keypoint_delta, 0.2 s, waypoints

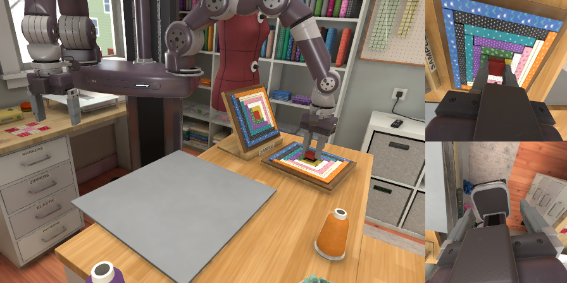R -412 269 703, 0 100 0, -99 0 15, 94. L 339 368 776, 0 100 1, 73 0 -68, 31. Base. Camera 1130, 2 41 91, 100 -5 0

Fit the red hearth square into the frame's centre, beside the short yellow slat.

R500500500500500500500500500 L501513500476500521522500479 B500500500
